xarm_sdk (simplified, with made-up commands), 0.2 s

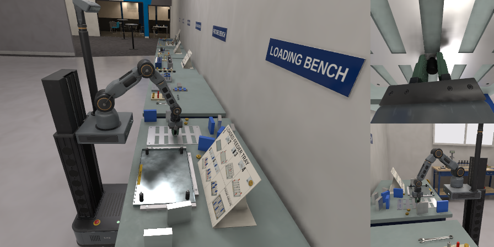R 491 103 20, 0 0 -100, -98 -21 0, 21. Base. Camera 456 -1162 779, 7 88 -47, 100 -6 4
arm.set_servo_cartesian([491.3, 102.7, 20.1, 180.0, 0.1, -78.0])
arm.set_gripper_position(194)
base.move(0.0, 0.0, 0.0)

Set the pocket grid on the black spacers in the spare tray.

arm.set_servo_cartesian([491.3, 102.7, 47.0, 180.0, 0.1, -78.1])
arm.set_gripper_position(1)
base.move(-0.1, 0.0, 0.0)
